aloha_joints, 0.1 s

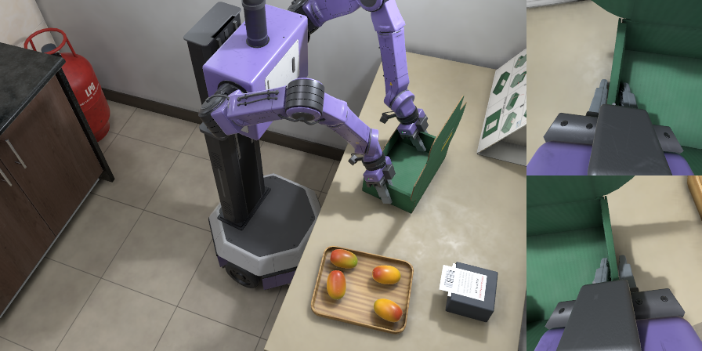R joints 125 -4 31 104 -87 -45 118, 530 -73 831, 49 -14 -86, -4 -99 13, 19. L joints 130 0 14 110 -104 -24 113, 545 181 827, 48 10 -87, -7 -99 -15, 26. Torso joints 721. Base. Camera 786 -1058 2251, -36 49 -79, 86 51 -7
[2.277, 0.000, 0.242, 1.918, -1.823, -0.416, 1.967, 0.27, 2.178, -0.073, 0.538, 1.813, -1.511, -0.782, 2.061, 0.20, 0.721, 0.000, 0.000, 0.000]

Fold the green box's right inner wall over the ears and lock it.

[2.257, 0.008, 0.248, 1.908, -1.861, -0.434, 2.004, 0.27, 2.144, -0.099, 0.525, 1.781, -1.511, -0.791, 2.066, 0.16, 0.719, 0.000, 0.000, 0.000]
